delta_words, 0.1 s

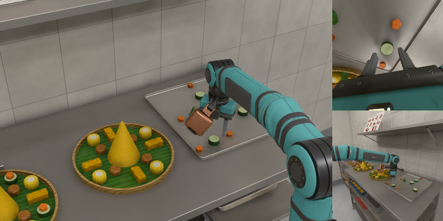R 182 966 1230, 0 100 0, 92 0 -40, 53. Base. Camera 1023, 1 58 81, 100 -2 0

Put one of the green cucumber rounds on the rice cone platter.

R left 1 down 20 B500500500
